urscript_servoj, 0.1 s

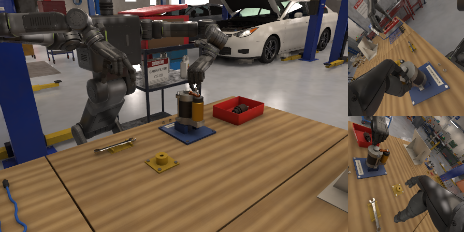R joints 127 73 -115 126 -91 57 -156, 403 -246 1082, 0 0 -100, 87 50 0, 92, tips 15 -7 124, 24 100 125, 6 100 125, -10 40 66, -22 39 59. L joints 92 39 -94 87 122 -63 -57, 470 96 994, -1 -2 -100, 12 99 -2, 1, tips 16 -35 124, 16 -59 125, 7 -44 64, -10 -42 57, -22 -41 51. Torso joints 324. Base. Camera 1147 -740 1312, -64 66 -39, 72 69 -2
servoj([2.2202, 1.2779, -2.0132, 2.1957, -1.5889, 1.0014, -2.7143]) # right
rq_move(10) # right
set_thumb([0.015, -0.007, 0.124]) # right
set_index([0.024, 0.100, 0.125]) # right
set_middle([0.006, 0.100, 0.125]) # right
set_ring([-0.010, 0.040, 0.066]) # right
set_little([-0.022, 0.039, 0.059]) # right
servoj([1.6003, 0.6814, -1.6366, 1.5249, 2.1293, -1.1060, -0.9933]) # left
rq_move(252) # left
set_thumb([0.016, -0.035, 0.124]) # left
set_index([0.016, -0.059, 0.125]) # left
set_middle([0.007, -0.044, 0.064]) # left
set_ring([-0.010, -0.042, 0.057]) # left
set_little([-0.022, -0.041, 0.051]) # left
set_torso([0.324])
set_base([0.000, 0.000, 0.0000])

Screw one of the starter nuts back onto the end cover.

servoj([2.2206, 1.2781, -2.0130, 2.1967, -1.5889, 1.0019, -2.7136]) # right
set_ring([-0.010, 0.040, 0.065]) # right
set_little([-0.021, 0.039, 0.060]) # right
servoj([1.5756, 0.6253, -1.5984, 1.4292, 2.1737, -1.2465, -1.1810]) # left
rq_move(254) # left
set_thumb([0.016, -0.048, 0.120]) # left
set_index([0.018, -0.045, 0.120]) # left
set_middle([0.007, -0.045, 0.063]) # left
set_ring([-0.011, -0.043, 0.056]) # left
set_little([-0.021, -0.041, 0.051]) # left
set_base([0.000, 0.000, 0.0001])
